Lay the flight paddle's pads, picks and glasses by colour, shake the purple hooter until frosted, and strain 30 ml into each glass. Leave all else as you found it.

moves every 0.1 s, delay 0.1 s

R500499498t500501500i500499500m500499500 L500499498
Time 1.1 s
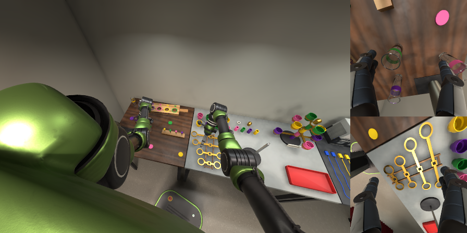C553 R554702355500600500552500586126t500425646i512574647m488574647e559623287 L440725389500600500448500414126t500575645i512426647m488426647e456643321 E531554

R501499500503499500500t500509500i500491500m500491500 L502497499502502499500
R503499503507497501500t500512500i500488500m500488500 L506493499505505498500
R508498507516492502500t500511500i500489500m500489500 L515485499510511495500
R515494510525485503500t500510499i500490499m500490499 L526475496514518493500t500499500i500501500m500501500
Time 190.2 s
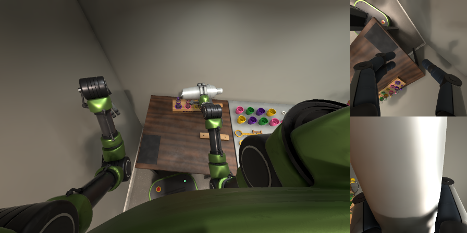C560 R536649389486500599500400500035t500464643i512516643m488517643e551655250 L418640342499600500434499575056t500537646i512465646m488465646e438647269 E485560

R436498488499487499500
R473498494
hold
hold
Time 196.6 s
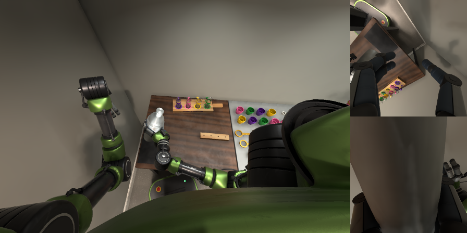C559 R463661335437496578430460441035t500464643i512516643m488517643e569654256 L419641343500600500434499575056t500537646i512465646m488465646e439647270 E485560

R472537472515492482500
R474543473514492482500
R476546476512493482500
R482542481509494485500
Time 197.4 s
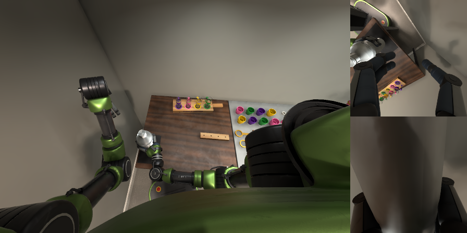C559 R449686321427499568432500427035t500464643i512516643m488517643e559655260 L419641343500600500434500575056t500537646i512465646m488465646e439647270 E485560

R500515499500500499500t500527494i500481493m500477490
R500510499t500509499i500493498m500491497
Rt500499500i500501500m500500501
Rt500498500i500501500m500501500
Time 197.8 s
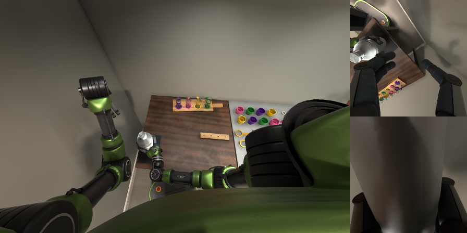C559 R449691321426499568432500426038t500463643i512517643m488518643e556656261 L419641343500600500434499575056t500537646i512465646m488465646e439647270 E485560

Rt500498500i500502500m500502500
Rt500498500i500502500m500502500
Rt500489501i500522502m500520502
Rt500482502i500532502m500531502
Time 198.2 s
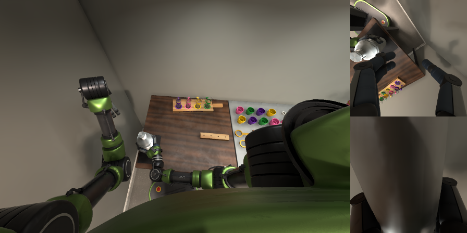C559 R449691321426499568432500426046t500458643i512521644m488523644e556656261 L419641343500600500434499575056t500537646i512465646m488465646e439647270 E485560

Rt500482502i500530502m500531501
Rt500486501i500513500m500515500
Rt500498500i500501500m500501500
Rt500504500
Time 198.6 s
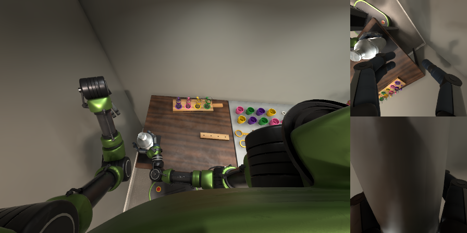C559 R449691321426500568432500426095t500439645i512550646m488552646e556656261 L419641343500600500434499575056t500537646i512465646m488465646e439647270 E485560

Rt500506500
hold
R502499499t500504500 L502499498t500499500
R504497498t500505500 L507500495500501500500i500501500m500501500
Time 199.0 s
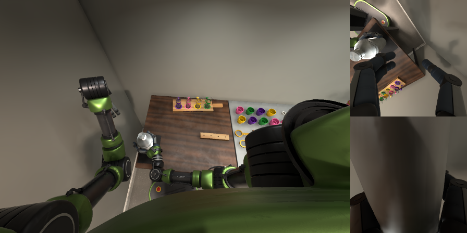C559 R449691321426500568432500426087t500444645i512548646m488549646e556656261 L419641343500600500434499575056t500537646i512465646m488465646e439647270 E485560

R507495498t500506500 L514502491500503500500
R508491497 L527503482500506500500t500499500
R509487497 L540505474500509500500
R507478498 L549504466500513500500
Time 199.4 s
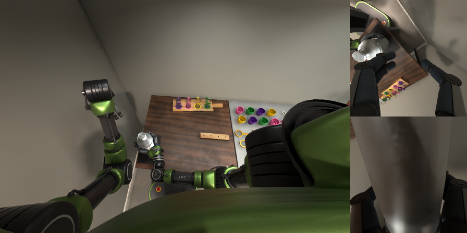C559 R451689321426500568432500426081t500450645i512548646m488549646e558655260 L424641339500600501437499578054t500537646i512465646m488465646e441648268 E485560

R505470498 L553505462500517500500
R502467499 L554507460500520500500
R501470499t500505500i500495500m500499500 L552512461499521499500
R500480499t500513500i500487500 L548520463499520499500
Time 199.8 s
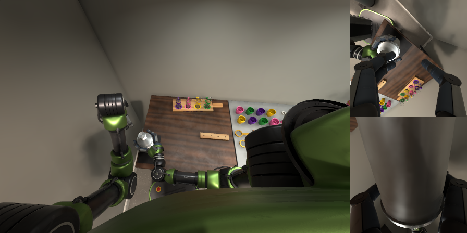C559 R452680321426500568432500426081t500450645i512548646m488549646e562655260 L441644328499600501453499588054t500536646i512465646m488465646e446652257 E485560

Ri500491500m500491500 L543525467499518499500
Rt500526496i500481498m500477498 L533525474499513499500
R500499499500500501500t500538488i500469494m500465494 L523520482500509499500
Rt500539486i500465492m500468493 L513512490
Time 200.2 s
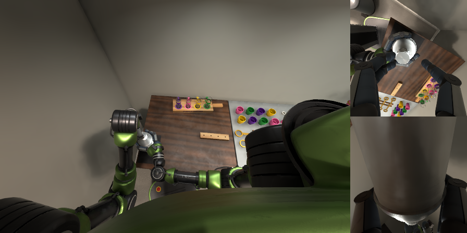C559 R452677321426500568432501426057t500464645i512542646m488535646e564655260 L455651318500600500470500596054t500536646i512465646m488465646e447655242 E485560

R500501499t500538485i500461490m500474492 L506505495500502500500
Rt500532489i500466493m500481495
Rt500526493i500472496m500487497
Rt500520496i500477498m500492499
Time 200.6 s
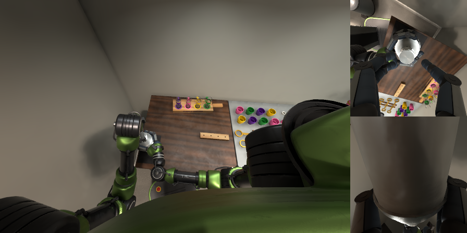C559 R452676321426500568432501426049t500467643i512540645m488527645e564655260 L457653316500600500473500596054t500536646i512465646m488465646e446656237 E485560

Rt500514498i500482499m500497500
Rt500507500i500487500m500502501
Rt500504501i500490501m500505501
Rt500503501i500491501m500505501 L500503499
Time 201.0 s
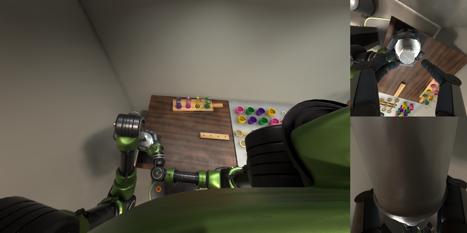C559 R452676321426500568432501426054t500464644i512541646m488529646e564655260 L457653316500600500473500596054t500536646i512465646m488465646e446656238 E485560

Rt500503500i500491500 L500510498
Rt500508500i500487500m500499500 L500517497500500499500
Rt500514498i500483499m500494499 L500520497
Rt500521495i500478497m500488497 L500521498
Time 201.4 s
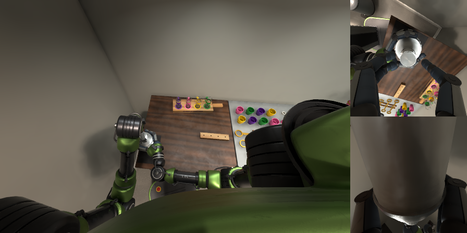C559 R452677321426500568432500426057t500462645i512541646m488532646e564655260 L457657316500600500473500596054t500536646i512465646m488465646e446656235 E485560

L501519499
Rt500516497i500483498m500495499 L501515499
Rt500511499i500486499m500499500 L501509499
Rt500508500i500489500m500502501 L500504499
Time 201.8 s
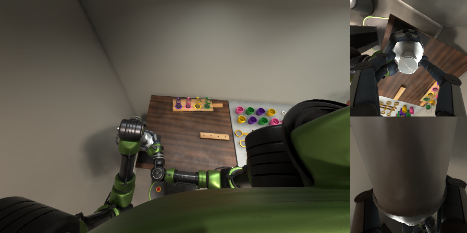C559 R452676321426500568432501426053t500464644i512540646m488528645e564655260 L457663316501600500473500596054t500536646i512465646m488465646e444656230 E485560

Rt500506500i500490500m500503501
Rt500505500i500491500m500503501 Lt500491500i500508500m500508500
Rt500506500i500490500 Lt500488500i500512500m500512500
Rt500510499i500488499m500498499 Lt500488500i500512500m500512500
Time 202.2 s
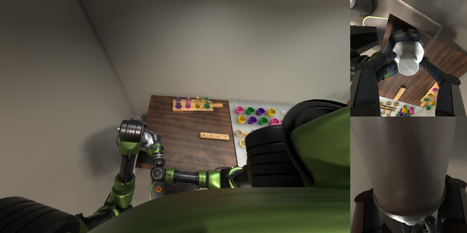C559 R452676321426500568432500426057t500462645i512541646m488531646e564655260 L457664316501600500473500596046t500532646i512469647m488469647e444656229 E485560

Rt500514498i500484499m500495499 Lt500487500i500512500m500512500
Rt500515497i500482498m500494498 Lt500496498i500502499m500502499
Rt500514498i500485499m500496499 Lt500480491i500513495m500514495
Rt500511499i500487499m500499500 Lt500465480i500526488m500527488
